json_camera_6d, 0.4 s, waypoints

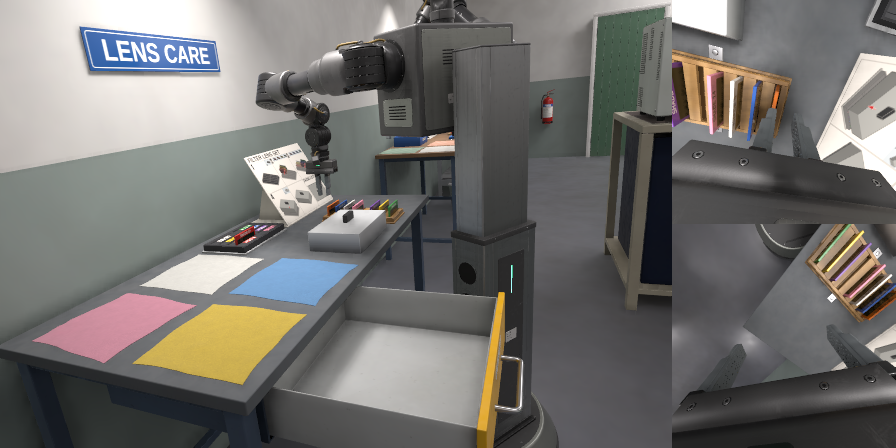R 252 -351 1712, 11 95 28, -85 23 -47, 110. L -44 -120 1658, 10 96 27, -92 -2 40, 22. Base. Camera 1288, -10 -96 -28
{"right": {"position": [0.252, -0.351, 1.712], "rotation": [0.516, 0.187, -0.836, -0.850, 0.232, -0.473], "gripper": 0.110}, "left": {"position": [-0.044, -0.120, 1.658], "rotation": [-0.387, 0.291, -0.875, -0.917, -0.017, 0.399], "gripper": 0.022}, "base": [0.000, 0.000, 0.000]}

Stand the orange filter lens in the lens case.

{"right": {"position": [0.251, -0.351, 1.712], "rotation": [0.523, 0.185, -0.832, -0.846, 0.229, -0.481], "gripper": 0.110}, "left": {"position": [-0.013, -0.096, 1.692], "rotation": [-0.394, 0.293, -0.871, -0.913, -0.022, 0.406], "gripper": 0.022}, "base": [0.000, 0.000, 0.000]}
